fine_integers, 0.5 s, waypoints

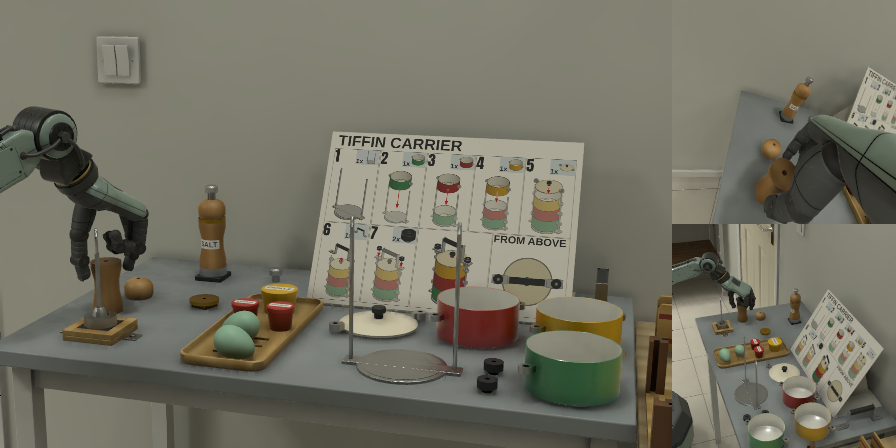R 565 -166 76, 7 12 -99, 87 -50 0, 39, tips 20 16 149, 20 96 150, 8 52 89, -13 48 80. Camera -801 -901 489, 94 25 -22, 26 -97 1
56502,-16562,7566,-26537,-15319,-1888,3901,1967,1600,14863,1979,9595,15027,796,5227,8927,-1333,4847,7954

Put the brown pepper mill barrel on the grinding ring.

56502,-16569,7618,-26558,-15323,-1904,3110,1967,2100,14863,1979,8925,15028,798,5222,8905,-1303,4864,7907
